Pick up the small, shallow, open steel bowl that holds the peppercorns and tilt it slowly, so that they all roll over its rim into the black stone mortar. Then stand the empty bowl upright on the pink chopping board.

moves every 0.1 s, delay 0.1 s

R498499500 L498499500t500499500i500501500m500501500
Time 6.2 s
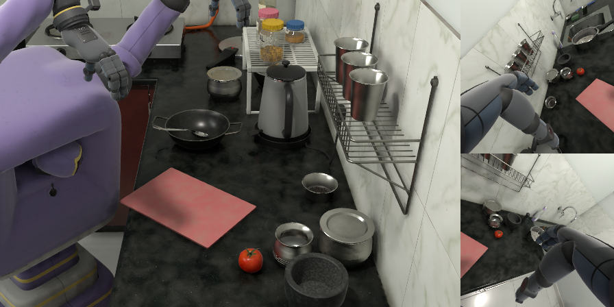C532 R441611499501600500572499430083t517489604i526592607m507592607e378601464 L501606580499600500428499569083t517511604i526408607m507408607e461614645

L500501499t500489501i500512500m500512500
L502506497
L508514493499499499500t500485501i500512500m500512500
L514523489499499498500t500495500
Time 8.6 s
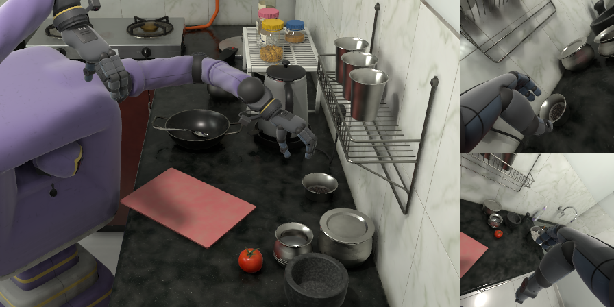C532 R441611499500600500572500430083t517489604i526592607m507592607e378601464 L547692561528595484417532546050t517492606i526427606m507427606e477668643

L499499501500500499500
hold
Lt500499500i500501500m500501500
L498500501t500495500i500505500m500505500
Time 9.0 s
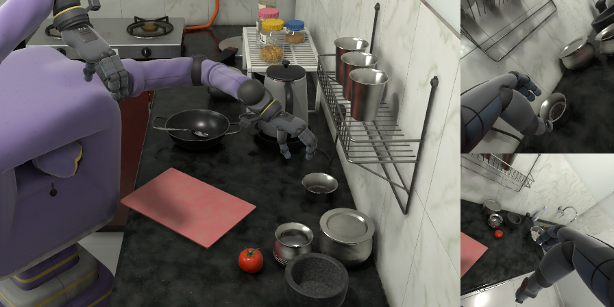C532 R441611499500600500572500430083t517489604i526592607m507592607e378601464 L547692561529595484417533546050t517492606i526427606m507427606e477668643

L499503501
L501509500t500495500i500505500m500505500
L503516499t500496500i500505500m500505500
L505521498t500496500i500505500m500505500
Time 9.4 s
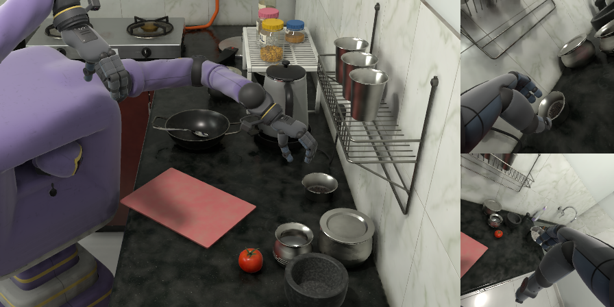C532 R440611499500600500572500430083t517489604i526592607m507592607e378601464 L548695561529595484417533546040t517488606i526432607m507432607e477669643

L506523498t500496500i500505500m500505500
L506522498t500496500i500505500m500505500
L505521498t500496500i500505500m500505500
L504518498t500496500i500505500m500505500
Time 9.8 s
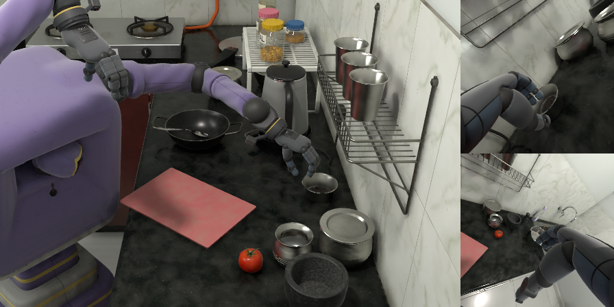C532 R441611499500600500572500430083t517489604i526592607m507592607e378601464 L551706559529595484417533546029t517483606i526438607m507438607e478673641

L503515498t500496500i500505500m500505500
L502510498t500496500i500505500m500505500
L501506499t500495500i500505500m500505500
L500502500t500495500i500505500m500505500
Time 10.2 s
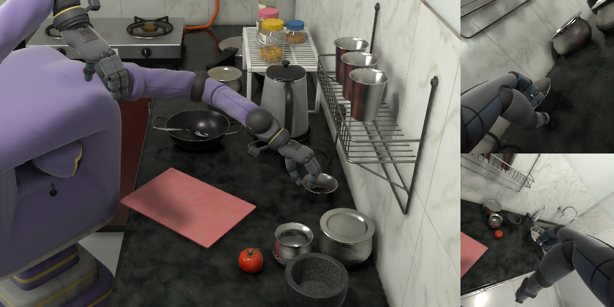C532 R441611499500600500572500430083t517489604i526592607m507592607e378601464 L553713558529595484417533546018t517478606i526445607m507445607e478680638

Lt500495500i500505500m500505500
L498498500t499495500i500505500m500505500
Lt499495500i500505500m500505500
Lt500495500i500505500m500505500
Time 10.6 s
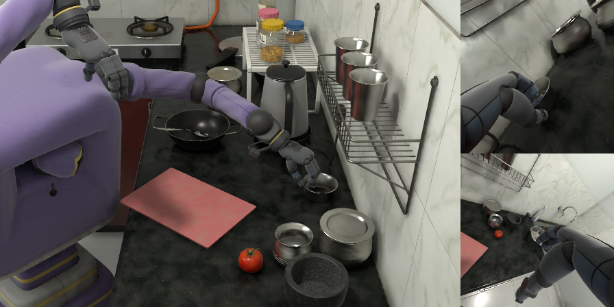C532 R441611499500600500572500430083t517489604i526592607m507592607e378601464 L553713558529595484417533546006t517473606i526451607m507451607e478680638

Lt500494500i500505500m500505500
Lt500498499i500501499m500501499
Lt501486495i500508495m500504497
Lt503476489i500515491m500508495
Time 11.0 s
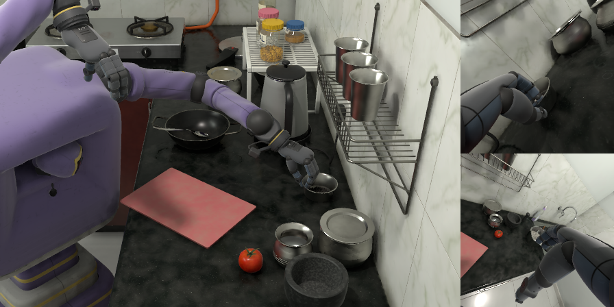C532 R440611499500600500572500430083t517489604i526592607m507592607e378601464 L553713558529595484417533546003t517471606i526453607m507453607e478680638

Lt504471485i500519488m500511494
Lm500510495
Li500519489m500511495
Lt503473487
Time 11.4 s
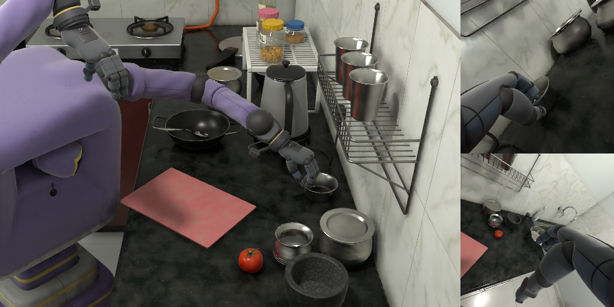C532 R441611499500600500572500430083t517489604i526592607m507592607e378601464 L553713558529595484417533546000t517468605i526453606m507453606e478680638

hold
hold
L497496501
hold
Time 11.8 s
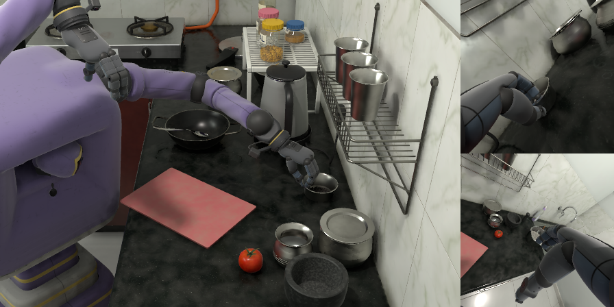C532 R441611499500600500572500430083t517489604i526592607m507592607e378601464 L553713558529595484417533546000t517468605i526453606m507453606e478680638

hold
hold
L498494500
L498489499
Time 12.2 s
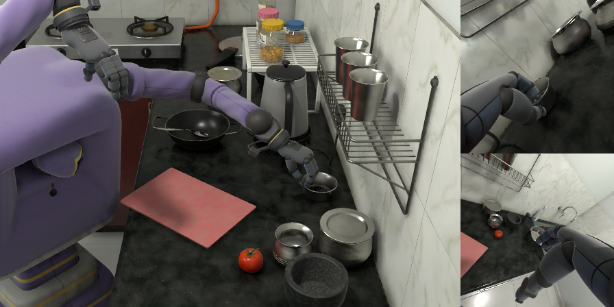C532 R441611499500600500572500430083t517489604i526592607m507592607e378601464 L553713558529595484417533546000t517468605i526453606m507453606e478679638

L497482496500501500500
L495476492500503500500
L491470485500505500500
L488465478500507500500
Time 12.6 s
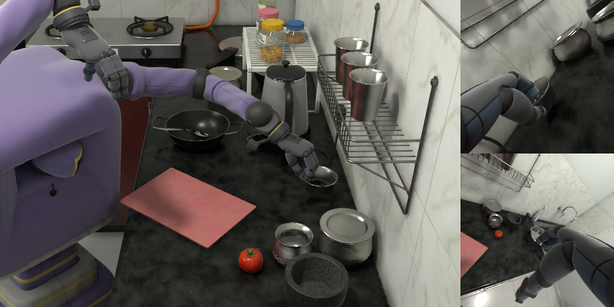C532 R441611499500600500572500430083t517489604i526592607m507592607e378601464 L552705556528595484419532548000t517468605i526454606m507453606e479677638

L486463472500508500500
L485463469500509500500
L485463468500510500500
L485463468499510499500
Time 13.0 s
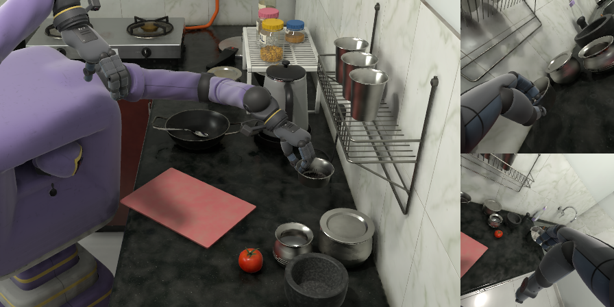C532 R441611499500600500572500430083t517489604i526592607m507592607e378601464 L546690543525595480425532558000t517468605i526454606m507453606e484677631

L485464468499510500500
L486465468500510500500
L488469466500511500500
L491476463500513500500
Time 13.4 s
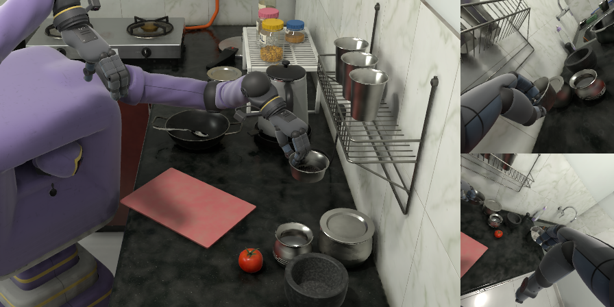C532 R441611499500600500572500430083t517489604i526592607m507592607e378601464 L540673526521595476437532571000t517468605i526454606m507453606e492677613

L494485460500514499500
L498492459501515498500
L501496461503513496500
L504498463504510494500
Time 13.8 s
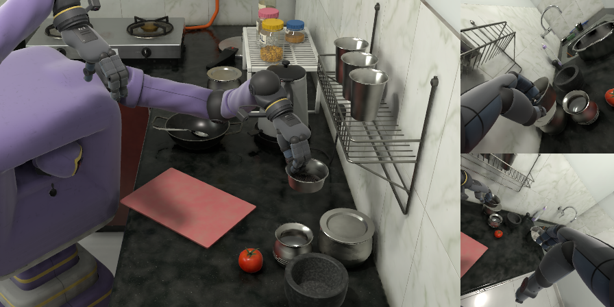C532 R441611499500600500572500430083t517489604i526592607m507592607e378601464 L540670511518595474452531582000t517468605i526454606m507453606e495676600

L505500467506507491500
L506501471507504489500
L507502473508503489500
L507502473508503489500
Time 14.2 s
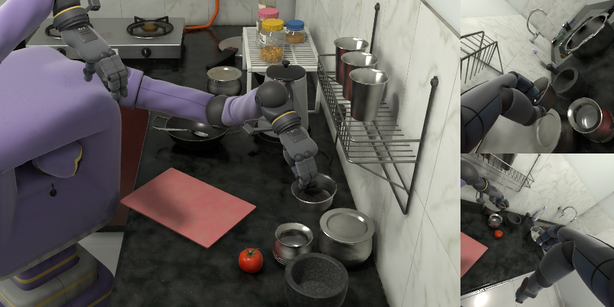C532 R441611499500600500572500430083t517489604i526592607m507592607e378601464 L543671497528594481465528589000t517468605i526454606m507453606e496673585

L507501473508503489500
L508502473509503488500
L509503473509503488500
L510504473508503489500
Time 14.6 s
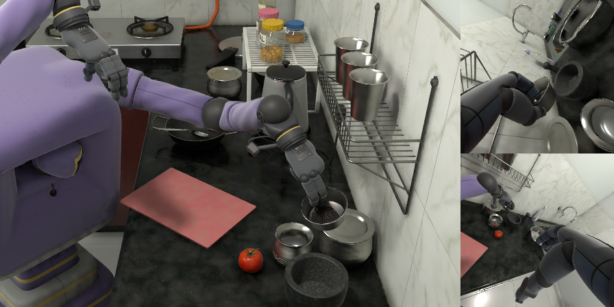C532 R441611499500600500572500430083t517489604i526592607m507592607e378601465 L548673483545589493474520595000t517468605i526454606m507453606e494667569

L511505475507503490500
L511505480506502491500
L508503486504501493500t502473487i500519488m500511494
L504501492502501496500
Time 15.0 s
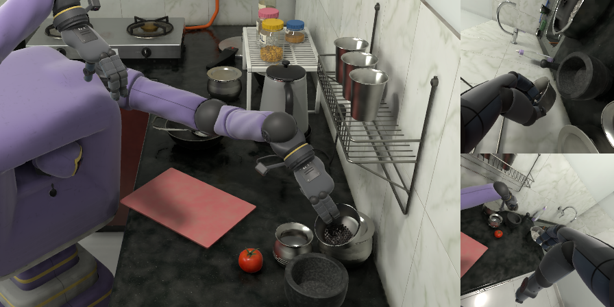C532 R441611499500600500572500430083t517489604i526592607m507592607e378601465 L554675474555583500480514597000t517468605i526454606m507453606e490662558

L500500497501501498500
hold
hold
hold
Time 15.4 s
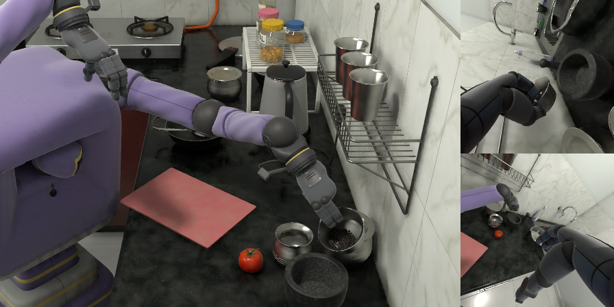C532 R440611499500600500572500430083t517489604i526592607m507592607e378601465 L554676473557582500481513597000t517468605i526454606m507454606e490662557

hold
hold
hold
hold
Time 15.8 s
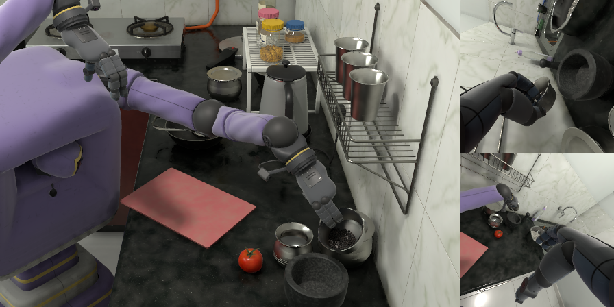C532 R440611499500600500572500430083t517489604i526592607m507592607e378601465 L554676473557582500481513597000t517468605i526454606m507454606e490662557

hold
L498499500501499499500
L497499500502499497500
L496499499503500495500
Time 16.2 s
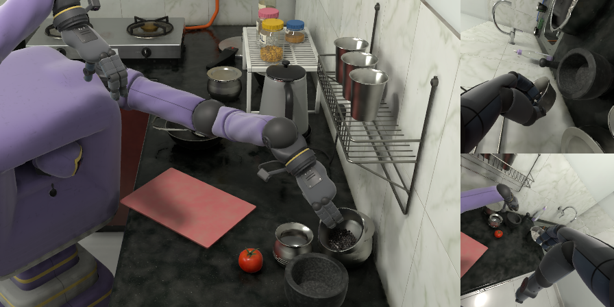C532 R441611499500600500572500430083t517489604i526592607m507592607e378601465 L554676473557582502480512597000t517468605i526454606m507454606e490662556

L495500499505500493500
L494500499506500490500
L493501498507500489500
L493501498508500489500
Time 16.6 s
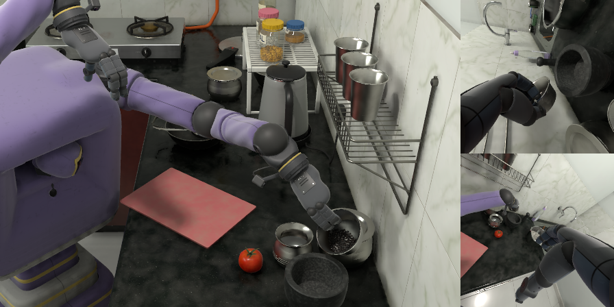C532 R440611499500600500572500430083t517489604i526592607m507592607e378601465 L553677473569572509482506598000t517468605i526454606m507454606e490663556

L493501498508500489500
L494501498507500489500
L494501498507500489500
L493500498507500489500
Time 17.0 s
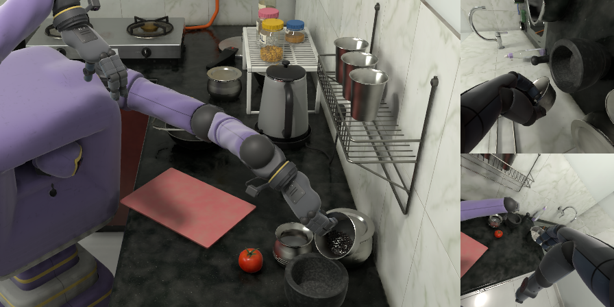C532 R440611499500600500572500430083t517489604i526592607m507592607e378601465 L552677472578560515482498598000t517468605i526454606m507454606e489665556

L493500497507500489500
L493500497507500489500
L493500497507500489500e497499494
L493501497507500489500
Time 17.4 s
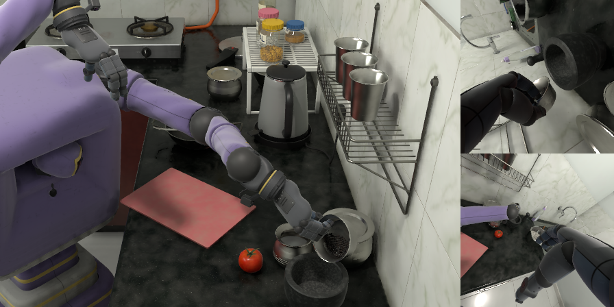C532 R440611499500600500572500430083t517489604i526592607m507592607e378601465 L549678471587545521481490598000t517468605i526454606m507454606e488666554

L494500498507500489500
L494501498507499490500
L495499498506499492500
L495498498504500493500
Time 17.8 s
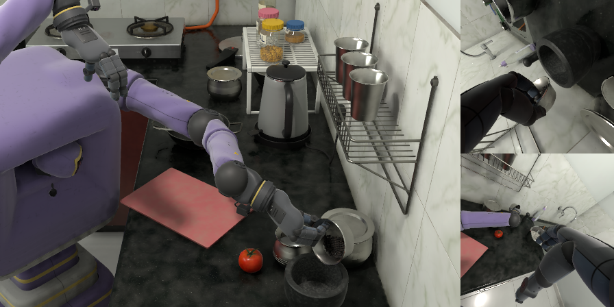C532 R440611499500600500572500430083t517489604i526592607m507592607e378601465 L547678469593527526478482596000t517468605i526454606m507454606e487667552

L495498499503500494500
L496499499504500495500
L496498499504500495500
L496498499503500495500
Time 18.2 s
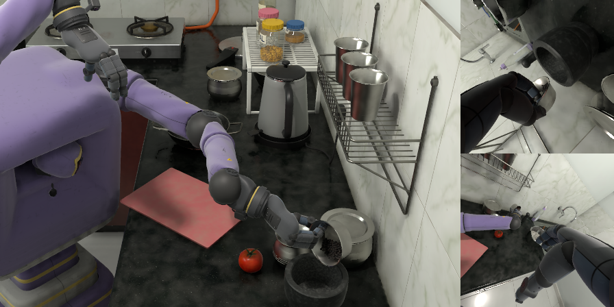C532 R440611499500600500572500430083t517489604i526592607m507592607e378601465 L546678469595518527477479595000t517468605i526454606m507454606e486667551

L496498499503500495500
L496498499503500495500
L496498499503500494500
L496498499504500494500
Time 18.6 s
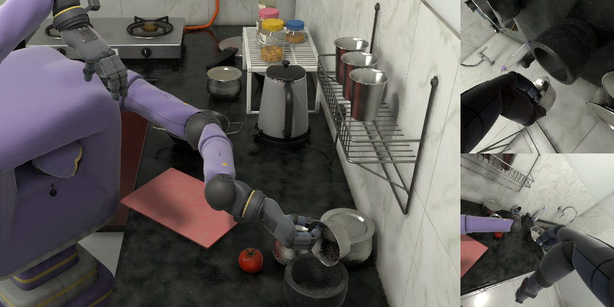C532 R440611499500600500572500430083t517489604i526592607m507592607e378601465 L545678468596510527475477594000t517468605i526454606m507454606e485667550

L496498499504500495500
L496498499503500495500
L496499499503500495500
L496499499503500495500
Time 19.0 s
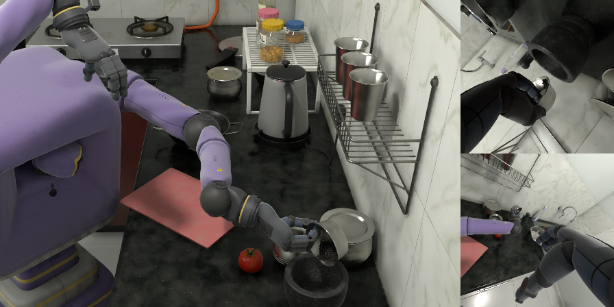C532 R440611499500600500572500430083t517489604i526592607m507592607e378601465 L544677467596501528474473593000t517468605i526454606m507454606e484668549

L496499499503500495500
L496499499504500495500
L496499499504500495500
L496499499503500494500
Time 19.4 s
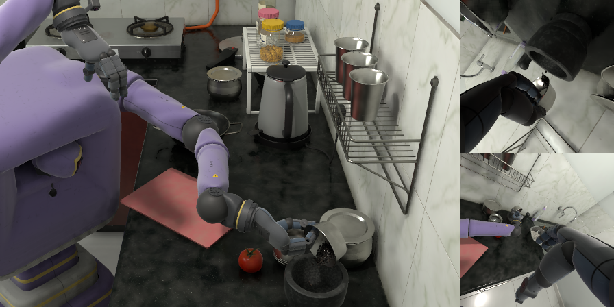C532 R440611499500600500572500430083t517489604i526592607m507592607e378601465 L543677466596492527472470591000t517468605i526454606m507454606e484668548

L496499499503500494500
L496499499503500495500
L496499500503500495500
L496500500504500495500
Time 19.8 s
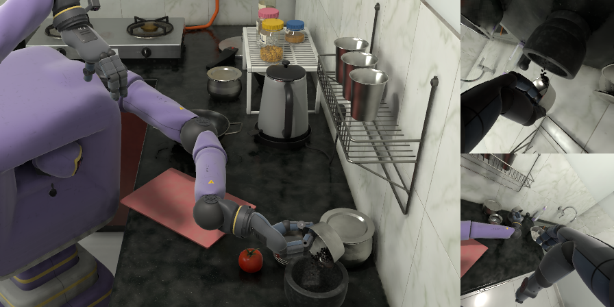C532 R440611499500600500572500430083t517489604i526592607m507592607e378601465 L542677465595483527469469590000t517468605i526454606m507454606e483669547

L496499499504500495500
L497499499503500495500
L496499499503500495500
L496500499503500495500
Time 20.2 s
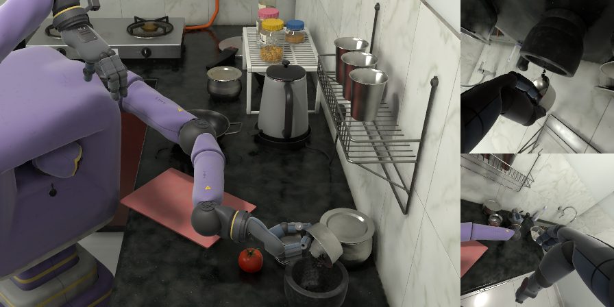C532 R440611499500600500572500430083t517489604i526592607m507592607e378601465 L541678465593475526467466588000t517468605i526454606m507454606e482670546

L496500499503500495500
L497500500503500495500
L497499500503500496500
L498498500502500497500
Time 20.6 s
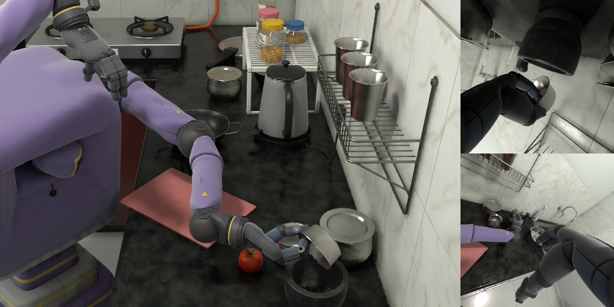C532 R440611499500600500572500430083t517489604i526592607m507592607e378601465 L540678464591467524464464586000t517468605i526454606m507454606e481671545

L498498500501500498500
hold
hold
hold
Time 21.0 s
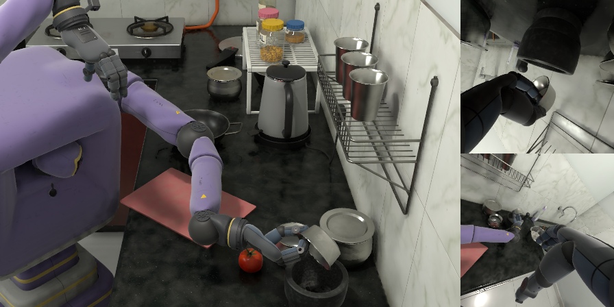C532 R440611499500600500572500430083t517489604i526592607m507592607e378601465 L539678464591465524463464586000t517468605i526454606m507454606e481671545

L497496504500501501500
L494493509500503504500e511495512
L491489516500505507500
L488485522499507510500
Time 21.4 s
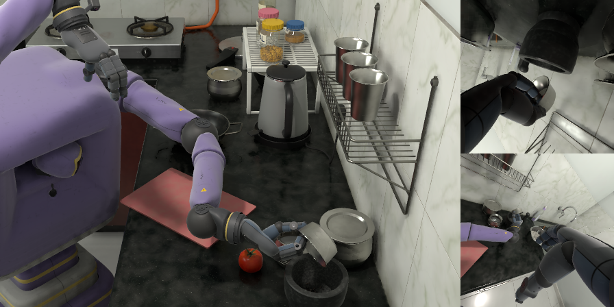C532 R440611499500600500572500430083t517489604i526592607m507592607e378601465 L538677466593469521468462587000t517468605i526454606m507454606e483670548

L485482527499509513500
L483479530500510515500
L482480530500510515500
L482484530500510516500t501473487m500511494
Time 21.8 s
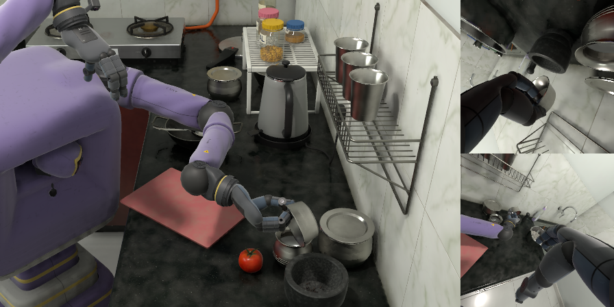C532 R440611499500600500572500430083t517489604i526592607m507592607e378601464 L532670477599488507488458590000t517468605i526454606m507454606e493667565

L483490529501509517500e511489536
L484496528501508517500e508490533
L485503527501507517500
L485508526502507518500
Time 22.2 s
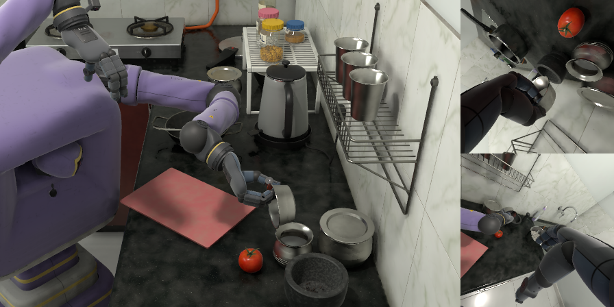C532 R441611499500600500572500430083t517489604i526592607m507592607e378601465 L525668489599513494511457590000t516468605i526454606m507454606e497662581

L485510525502507518500
L486510525502506518500
L486510525502506518500
L486510525502506518500
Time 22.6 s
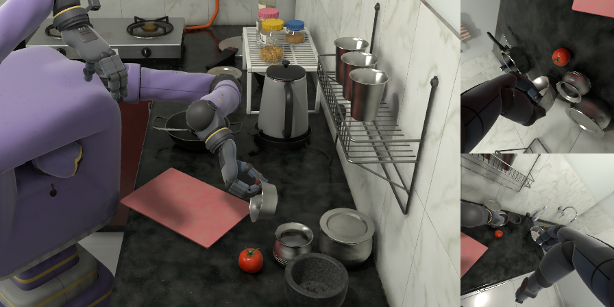C532 R441611499500600500572500430083t517489604i526592607m507592607e378601465 L518675502589543484534462586000t516468605i526454606m507454606e498661597

L486510525502506518500
L486510524502507518500
L487511525502507518500
L487511525502506518500
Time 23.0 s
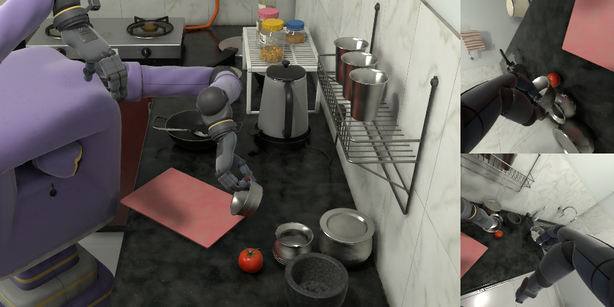C532 R441611499500600500572500430083t517489604i526592607m507592607e378601464 L512681512572566477552471581000t516468605i526454606m507454606e496661610

L487511524502506518500
L487511523502505518500
L487511522502504518500
L488511520501503518500
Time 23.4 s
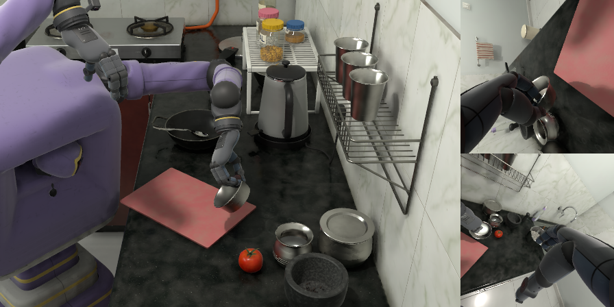C532 R441611499500600500572500430083t517489604i526592607m507592607e378601464 L506687523550583475564485576000t516468605i526454606m507454606e493661620

L489511518501501519500
L490511517501499519500
L489511517501499519500
L489511517501499519500
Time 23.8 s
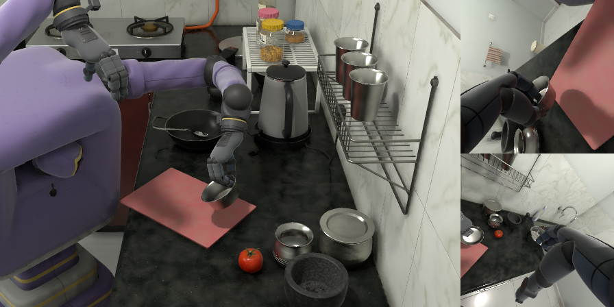C532 R441611499500600500572500430083t517489604i526592607m507592607e378601464 L501692529528593475565501576000t516468605i526454606m507454606e491661625

L489511517501499519500
L490512516501500519500
L491515515500500518500
L493517512500500516500
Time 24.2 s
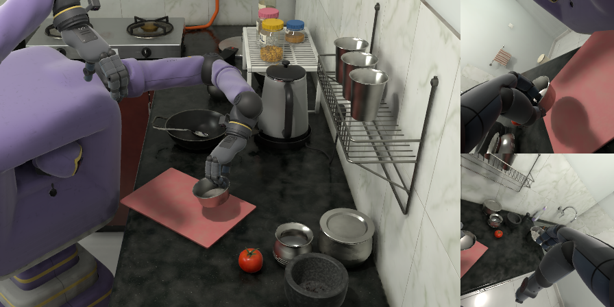C532 R441611499500600500572500430083t517489604i526592607m507592607e378601464 L496698537500597476562519576000t516468605i526454606m507454606e488662631

L495518508501500512500
L496517505501501509500
L498513502500501505500
L499509500500501502500
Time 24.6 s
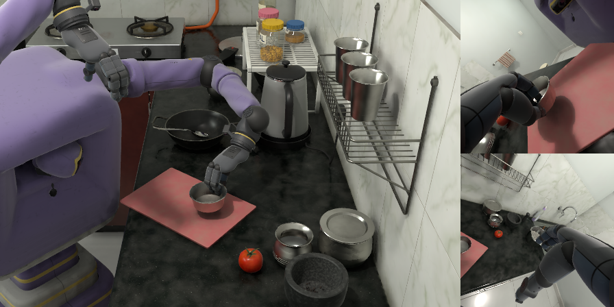C532 R441611499500600500572500430083t517489604i526592607m507592607e378601464 L494706540483596477558529576000t516468605i526454606m507454606e487664631

hold
L498500500
L498498501500500500500
hold
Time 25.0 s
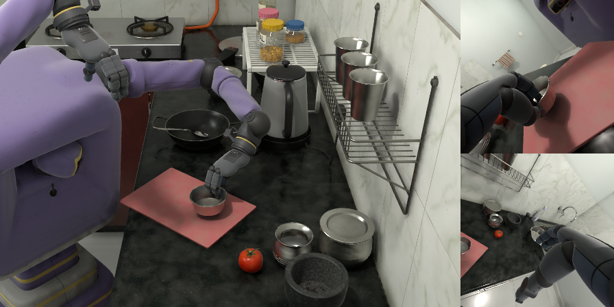C532 R441611499500600500572500430083t517489604i526592607m507592607e378601464 L494708540482596477558529576000t516468605i526454606m507454606e487665631

L499499500
L499501500
L499503500
L499504500
